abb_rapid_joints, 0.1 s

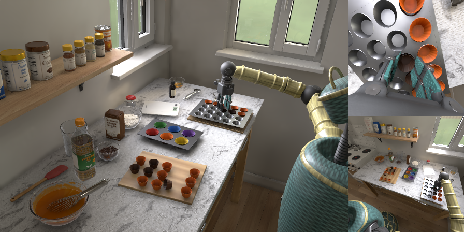R joints 105 66 89 95 97 102 -122, 732 -482 60, 0 0 -100, -48 -88 0, 38. Torso joints 436. Base. Camera 18 1096 913, 49 -73 -48, -82 -57 4
MoveAbsJ [105.0,66.1,89.1,95.1,97.4,102.0,-121.6], vmax, fine, tool0;
g_MoveTo 37.6;
Set_torso [435.8];
Set_base [0.0,0.0,0.0];

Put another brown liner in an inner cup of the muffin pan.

MoveAbsJ [105.0,66.1,89.0,95.3,97.2,101.9,-121.2], vmax, fine, tool0;
g_MoveTo 51.7;
Set_base [0.1,0.0,0.0];
